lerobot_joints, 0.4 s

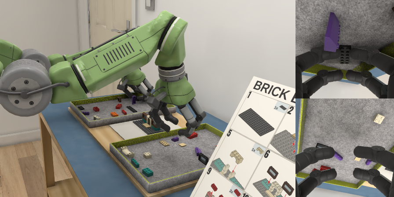R joints 9 -24 86 53 54 -129 -75, 523 -230 101, 22 10 -97, -43 90 0, 24, tips 18 -20 130, 18 20 130, -18 20 131, -18 -20 131. L joints 2 4 47 54 16 -94 -36, 659 271 25, 43 23 -87, -47 88 0, 10, tips 18 13 131, 18 -13 131, -18 -9 131, -18 10 131. Torso joints 664. Base. Camera 112 -865 425, 43 85 -31, 89 -45 1
{"right_j1.pos": 8.6, "right_j2.pos": -23.9, "right_j3.pos": 86.0, "right_j4.pos": 52.8, "right_j5.pos": 54.5, "right_j6.pos": -129.1, "right_j7.pos": -74.8, "right_grip.pos": 19, "right_thumb_x.pos": 18.4, "right_thumb_y.pos": -20.4, "right_thumb_z.pos": 130.2, "right_index_x.pos": 18.4, "right_index_y.pos": 20.0, "right_index_z.pos": 130.5, "right_middle_x.pos": -18.4, "right_middle_y.pos": 19.7, "right_middle_z.pos": 130.8, "right_ring_x.pos": -18.4, "right_ring_y.pos": -20.2, "right_ring_z.pos": 130.5, "left_j1.pos": 2.0, "left_j2.pos": 4.3, "left_j3.pos": 46.7, "left_j4.pos": 53.6, "left_j5.pos": 15.5, "left_j6.pos": -93.5, "left_j7.pos": -36.4, "left_grip.pos": 8, "left_thumb_x.pos": 18.4, "left_thumb_y.pos": 12.9, "left_thumb_z.pos": 131.1, "left_index_x.pos": 18.4, "left_index_y.pos": -13.2, "left_index_z.pos": 131.1, "left_middle_x.pos": -18.4, "left_middle_y.pos": -9.5, "left_middle_z.pos": 130.8, "left_ring_x.pos": -18.4, "left_ring_y.pos": 9.7, "left_ring_z.pos": 130.6, "t1.pos": 663.6, "forward.pos": 0.0, "left.pos": 0.0, "turn_left.pos": 0.0}

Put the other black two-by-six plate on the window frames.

{"right_j1.pos": 8.6, "right_j2.pos": -23.9, "right_j3.pos": 86.0, "right_j4.pos": 52.8, "right_j5.pos": 54.5, "right_j6.pos": -129.1, "right_j7.pos": -74.8, "right_grip.pos": 19, "right_thumb_x.pos": 18.4, "right_thumb_y.pos": -20.4, "right_thumb_z.pos": 130.2, "right_index_x.pos": 18.4, "right_index_y.pos": 19.6, "right_index_z.pos": 130.4, "right_middle_x.pos": -18.4, "right_middle_y.pos": 19.0, "right_middle_z.pos": 130.4, "right_ring_x.pos": -18.4, "right_ring_y.pos": -19.5, "right_ring_z.pos": 130.4, "left_j1.pos": 2.0, "left_j2.pos": 4.2, "left_j3.pos": 46.6, "left_j4.pos": 53.6, "left_j5.pos": 15.4, "left_j6.pos": -93.3, "left_j7.pos": -36.5, "left_grip.pos": 0, "left_thumb_x.pos": 18.4, "left_thumb_y.pos": 10.4, "left_thumb_z.pos": 129.0, "left_index_x.pos": 18.4, "left_index_y.pos": -8.3, "left_index_z.pos": 128.6, "left_middle_x.pos": -18.4, "left_middle_y.pos": -4.6, "left_middle_z.pos": 128.6, "left_ring_x.pos": -18.4, "left_ring_y.pos": 4.8, "left_ring_z.pos": 128.4, "t1.pos": 663.5, "forward.pos": 0.1, "left.pos": -0.1, "turn_left.pos": 0.0}
